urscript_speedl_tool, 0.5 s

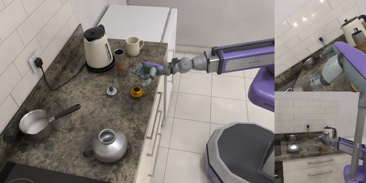R -54 756 799, -70 22 -68, -71 -18 68, 38, tips 15 9 122, 16 86 122, 6 37 87, -9 32 79, -19 32 71. Base. Camera 946, -5 72 69, 100 7 0

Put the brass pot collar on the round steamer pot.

speedl(in_tool([-0.138, 0.058, -0.062, 0.01, -0.48, 0.21]), a=5)
rq_move(152)
set_thumb([0.000, 0.000, 0.000])
set_index([0.000, 0.000, 0.000])
set_middle([0.000, 0.000, 0.000])
set_ring([0.000, 0.000, 0.000])
set_little([0.000, 0.000, 0.000])
set_base([0.000, 0.000, 0.000])
